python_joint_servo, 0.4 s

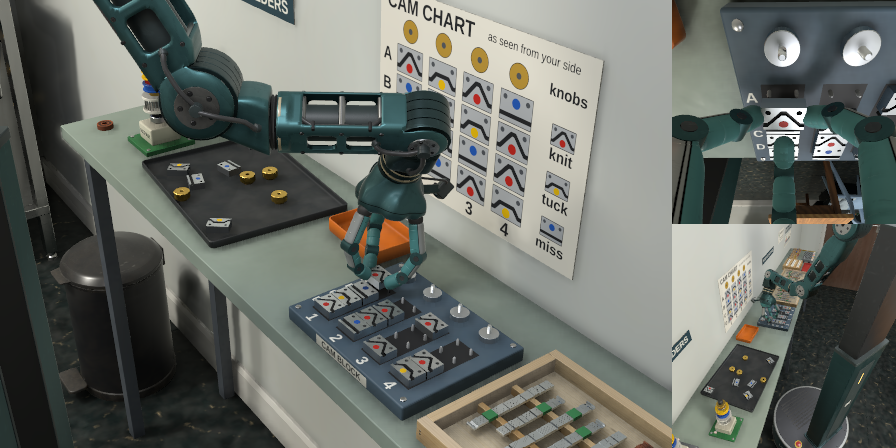R joints -3 20 69 32 -102 93, 432 54 57, -21 -17 -96, 16 -98 14, 28, tips 0 -28 152, 23 13 152, -11 6 147. Torso joints 824. Base. Camera 462 -976 729, -7 86 -50, 100 7 -1
arm.servo_j([-0.057, 0.350, 1.200, 0.554, -1.785, 1.622])
arm.gripper.move(0.028)
arm.move_thumb(0.000, -0.028, 0.152)
arm.move_index(0.023, 0.013, 0.152)
arm.move_middle(-0.011, 0.006, 0.147)
torso.move(0.824)
base.move(0.000, 0.000, 0.000)

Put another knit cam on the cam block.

arm.servo_j([-0.061, 0.366, 1.137, 0.550, -1.759, 1.589])
arm.gripper.move(0.013)
arm.move_thumb(0.000, -0.017, 0.148)
arm.move_index(0.010, 0.006, 0.146)
arm.move_middle(-0.011, 0.007, 0.147)
